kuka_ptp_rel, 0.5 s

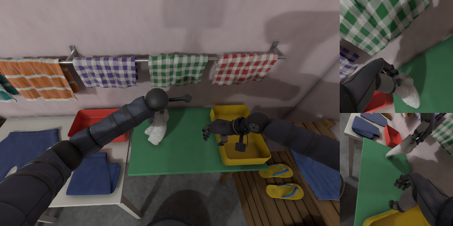R joints 43 58 -68 107 71 -43 -16, 470 -190 933, 0 0 -100, 53 85 0, 44, tips 15 18 124, 21 76 126, 4 77 125, -13 77 121, -27 79 109. L joints 47 16 -59 97 12 -92 64, 577 39 1007, 5 1 -100, -99 -13 -5, 2, tips 17 -41 122, 21 -59 126, 4 -58 125, -13 -53 121, -28 -54 109. Torso joints 827. Base. Head 0 50. Camera 128 0 1534, 64 0 -77, 0 -100 0

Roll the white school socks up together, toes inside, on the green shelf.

R: PTP_REL {A1 0.01, A2 -0.01, A3 0.00, A4 -0.07, A5 0.08, A6 0.01, A7 -0.09}
R: GRIP(43.8)
L: PTP_REL {A1 0.14, A2 -0.17, A3 0.07, A4 -0.28, A5 0.05, A6 0.03, A7 -0.13}
L: GRIP(0.0)
